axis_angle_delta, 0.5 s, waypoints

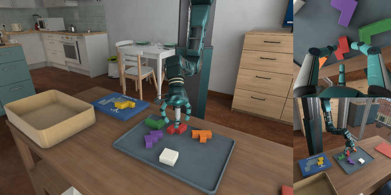R 477 -131 55, 0 0 -100, -99 -11 0, 65, tips 0 -24 153, 31 18 153, -54 31 152. Base. Camera 1151 -173 475, -90 -10 -42, -10 99 -2

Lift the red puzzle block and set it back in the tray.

position: 0.0 0.0 -2.3; gripper: 6.5; index: 0.0 0.0 0.0; middle: 0.0 0.0 0.0
